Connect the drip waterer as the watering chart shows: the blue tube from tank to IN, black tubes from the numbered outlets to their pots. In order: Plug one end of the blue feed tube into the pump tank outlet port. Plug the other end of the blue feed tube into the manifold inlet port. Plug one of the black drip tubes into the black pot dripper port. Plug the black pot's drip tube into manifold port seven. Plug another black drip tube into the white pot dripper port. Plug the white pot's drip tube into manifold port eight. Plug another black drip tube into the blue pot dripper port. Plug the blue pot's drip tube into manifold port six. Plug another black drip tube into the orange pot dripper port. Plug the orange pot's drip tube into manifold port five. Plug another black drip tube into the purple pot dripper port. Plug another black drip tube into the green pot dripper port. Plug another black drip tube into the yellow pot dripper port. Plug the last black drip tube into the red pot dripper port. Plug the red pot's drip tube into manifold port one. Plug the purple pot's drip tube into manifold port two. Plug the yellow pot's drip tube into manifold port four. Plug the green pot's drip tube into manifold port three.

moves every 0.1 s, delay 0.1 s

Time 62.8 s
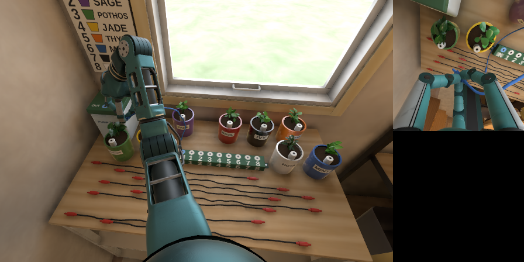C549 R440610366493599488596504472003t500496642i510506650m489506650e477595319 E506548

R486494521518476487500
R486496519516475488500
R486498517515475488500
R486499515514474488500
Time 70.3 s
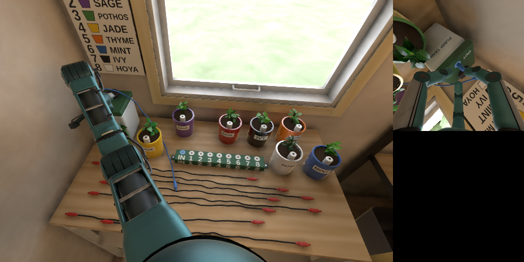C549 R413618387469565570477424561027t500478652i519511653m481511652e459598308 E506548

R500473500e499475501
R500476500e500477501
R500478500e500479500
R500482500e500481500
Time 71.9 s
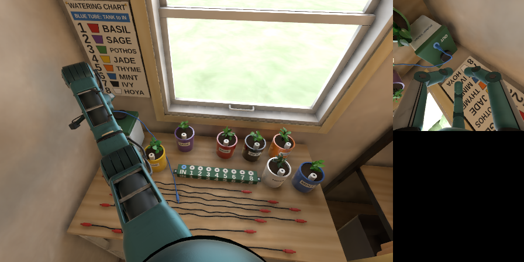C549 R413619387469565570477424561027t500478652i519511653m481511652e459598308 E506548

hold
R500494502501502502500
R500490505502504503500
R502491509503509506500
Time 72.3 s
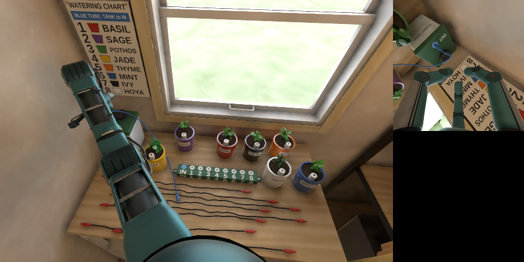C549 R413617387469564571480423560027t500478652i519511653m481511652e459598308 E506548

R505496510502514509500
R509499510501519512500
R513501508499523514500
R518504505496525515500
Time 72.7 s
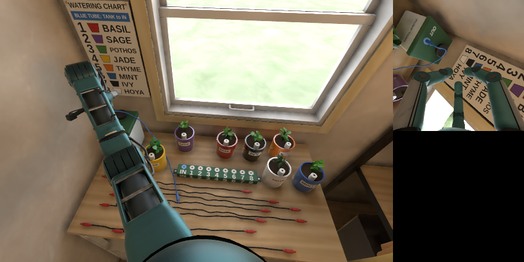C549 R416616392478558578504421561027t500478652i519511653m481511652e460599309 E506548

R521506501494525515500
R524508498492525514500
R525510495490526514500
R526514492488525513500
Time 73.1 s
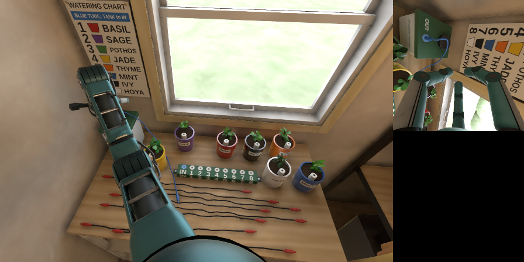C549 R425619392494563577543431559027t500478652i519511653m481511652e464603308 E506548

R527516490487525512500
R527520488486525511500
R528522486485525510500
R529526484484524510500
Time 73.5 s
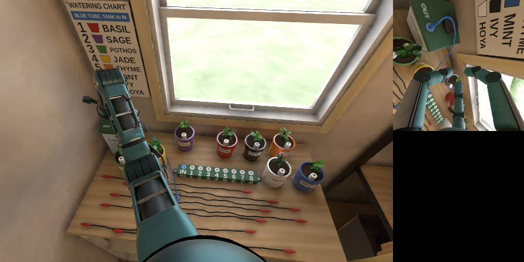C549 R437626387508577563573452549027t500478652i519511653m481511652e469608309 E506548

R529528482484524509500
R529531480483524508500
R529532478483523507500
R530534477482523506500
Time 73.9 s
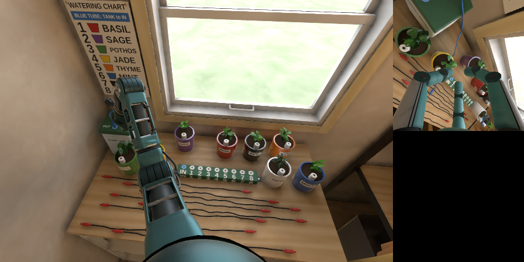C549 R449639378516591539592472529027t500478652i519511653m481511652e476613308 E506548

R530536475481523505500
R530537474481522504500
R530538473482522504500
R529539472482522504500
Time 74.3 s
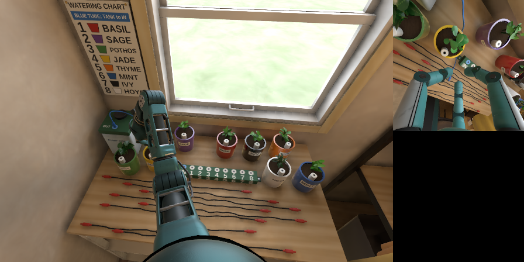C549 R462654367516598508599483503027t500478652i519511653m481511652e485620305 E506548

R528540471482521503500
R528543470483520502500
R526544470484519502500
R522544473486516501500
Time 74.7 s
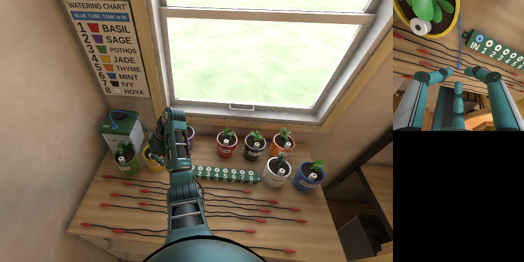C549 R473672354510597478596485477027t500478652i519511653m481511652e493628299 E506548

R518541476489513501500
R512537481493509500500
R507532486496505500500
R504524492
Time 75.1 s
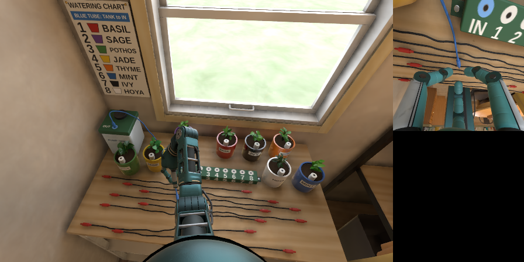C549 R479688344504593463591482463027t500478652i519511653m481511652e498634293 E506548

R501516496
R500508498
hold
hold
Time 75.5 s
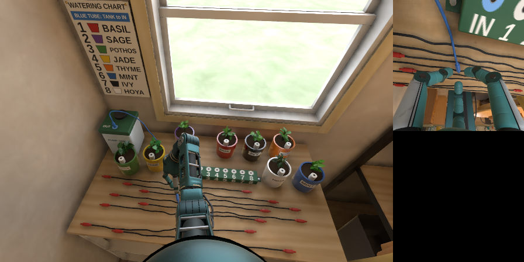C549 R480694342504593462591481463027t500478652i519511653m481511652e499635291 E506548

hold
hold
R500508495500497500500
R499516491500494500500
R499521488500492500500
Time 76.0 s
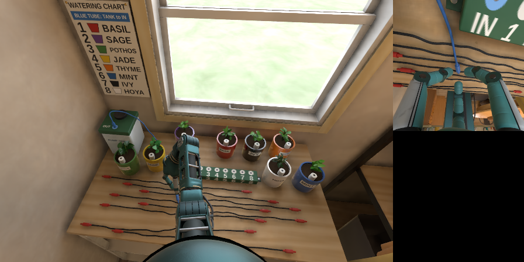C549 R480697341505593463592481465027t500478652i519511653m481511652e499635291 E506548

R499519489500493500500
R500516490500496500500
R501513493
R501509496
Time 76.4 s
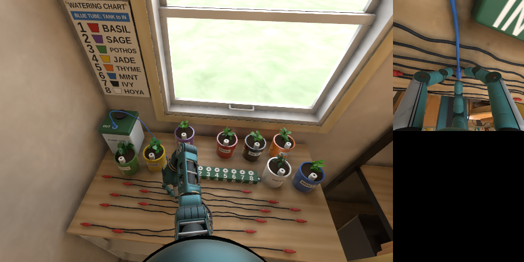C549 R480704336508593463594481473027t500478652i519511652m481511652e499637288 E506548

R500508496500500500500
R500508496t500499500
hold
Ri502501502
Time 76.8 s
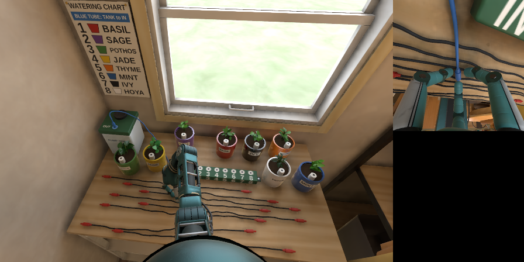C549 R480705337508593465594482473026t500479652i518511651m481511652e498638288 E506548

Rt500498501
hold
hold
Rt500500501i503502502m502499500
Rt500506501i502501501m507496500
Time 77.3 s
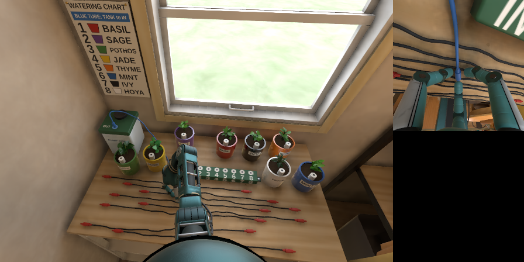C549 R480704337508593465594482473026t500479652i518511651m481511652e498638288 E506548

Rt500510501m509495500
Rt500504498i494496498m507496496
Rt500503498i491495499m508495496
Rt500503498i490494499m508495496
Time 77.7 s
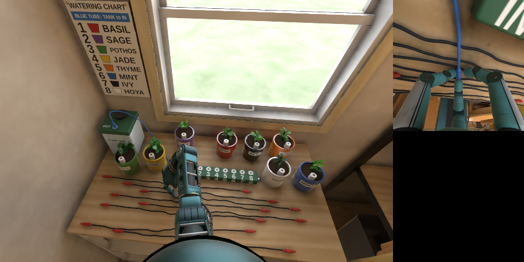C549 R480705337508593465594481473018t500485652i518510650m486508652e498638288 E506548

hold
hold
hold
hold
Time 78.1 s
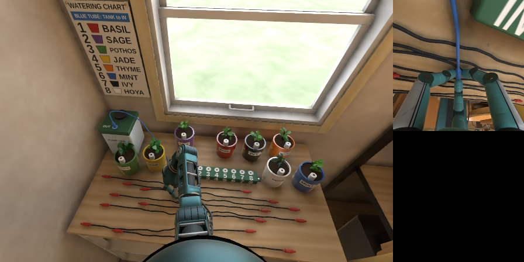C549 R480705337508593464594481473014t500485652i513508651m486508652e498638288 E506548

hold
hold
hold
hold
